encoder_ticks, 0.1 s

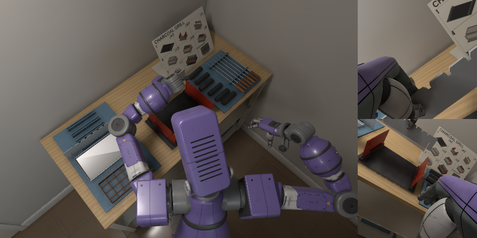R joints 119 105 -63 137 111 -73 2, 320 -292 252, 0 0 -100, 82 57 0, 96, tips 15 -12 123, 21 106 124, 4 106 125, -13 107 122. L joints 116 27 -74 88 48 -108 88, 615 143 215, 3 3 -100, -77 -63 -4, 0, tips 13 -38 124, 21 -51 125, 5 -50 125, -10 -43 56. Torso joints 424. Base. Camera -72 115 1222, 46 -4 -89, -6 -100 1
3405,3239,1330,3610,3313,1216,2071,96,15,-12,123,21,106,124,4,106,125,-13,107,122,3365,2359,1202,3052,2589,818,3044,0,13,-38,124,21,-51,125,5,-50,125,-10,-43,56,424,0,0,2048

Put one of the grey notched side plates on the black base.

3408,3239,1334,3611,3316,1214,2072,96,15,-12,123,21,106,124,4,106,125,-13,107,122,3378,2296,1193,2994,2584,821,3052,0,17,-62,113,20,-38,119,5,-39,118,-10,-43,56,423,0,0,2048
